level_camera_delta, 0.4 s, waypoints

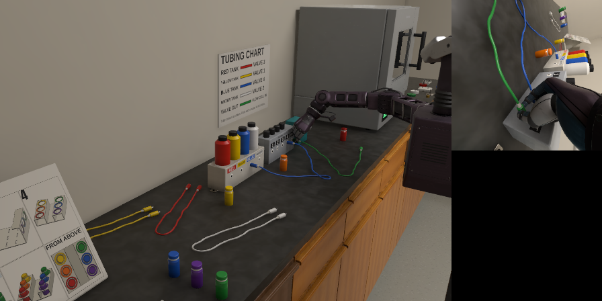R 311 597 1743, -34 85 40, -54 17 -83, 1, tips 14 30 104, 15 49 106, 6 38 53, -8 36 47, -18 35 43. Base. Camera 653, 0 35 94, 100 -1 0

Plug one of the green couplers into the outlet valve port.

R494501504500500500499t505537476i508462473m500500499r500500499l500500501 B500500500
